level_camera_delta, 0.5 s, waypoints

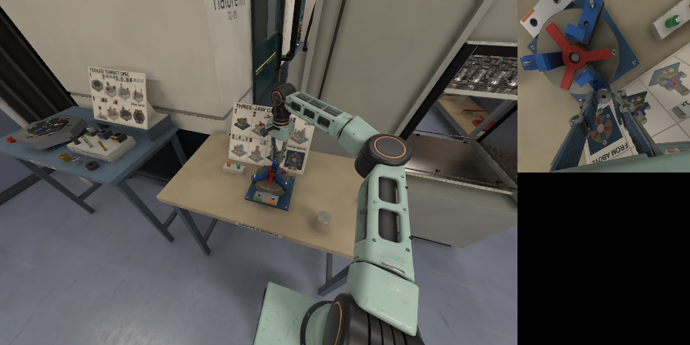R 85 526 592, 0 100 0, -77 0 63, 26. Base. Head 17 47. Camera 660, 0 73 69, 100 0 0

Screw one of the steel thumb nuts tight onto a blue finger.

R500500500500637500474
